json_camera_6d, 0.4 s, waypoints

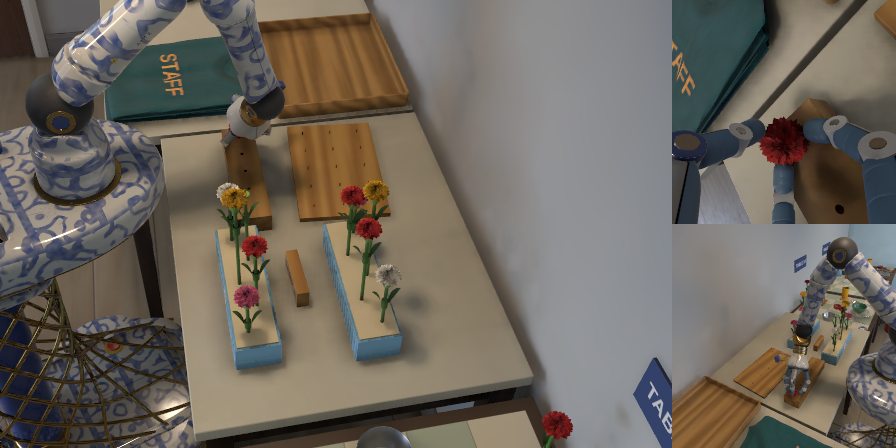R -211 -210 1806, -31 9 95, 29 96 0, 37, tips 0 -26 146, 23 13 146, -23 13 146. Base. Camera 1225, 4 -70 -72
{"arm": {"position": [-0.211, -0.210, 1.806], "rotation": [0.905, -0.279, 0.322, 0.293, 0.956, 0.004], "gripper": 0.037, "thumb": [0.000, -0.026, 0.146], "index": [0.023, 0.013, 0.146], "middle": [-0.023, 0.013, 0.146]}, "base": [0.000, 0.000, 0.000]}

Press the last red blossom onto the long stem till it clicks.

{"arm": {"position": [-0.210, -0.221, 1.788], "rotation": [0.910, -0.271, 0.313, 0.287, 0.958, -0.005], "gripper": 0.023, "thumb": [0.000, -0.022, 0.145], "index": [0.019, 0.011, 0.145], "middle": [-0.020, 0.011, 0.145]}, "base": [0.000, 0.000, 0.000]}
